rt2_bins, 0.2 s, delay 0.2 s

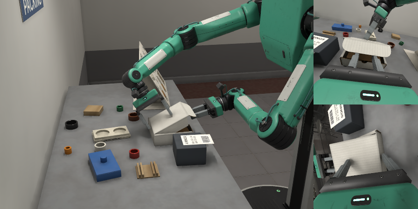R 633 0 880, -48 37 -79, 86 0 -52, 100. L 489 -3 892, 96 0 -27, 0 -100 0, 40. Base. Camera 841 1317 1494, -14 -92 -38, -99 16 -2

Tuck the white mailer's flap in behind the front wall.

0 128 128 128 128 128 128 24 128 128 128 128 128 128 163 128 128 128
